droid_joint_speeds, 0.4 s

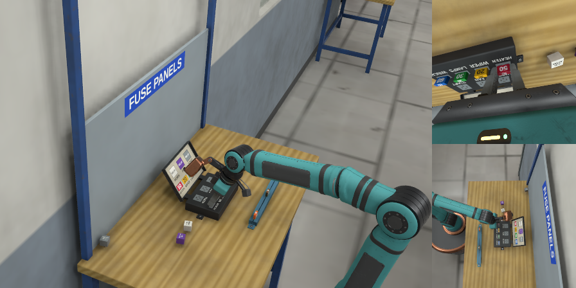R joints 41 -14 119 7 55 -19, 467 -321 921, 32 -15 -94, 42 91 0, 26. Camera 617 1121 2108, -8 -83 -55, -100 4 9

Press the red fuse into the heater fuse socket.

[0.00, 0.01, 0.02, 0.00, -0.03, 0.00, 1.00]
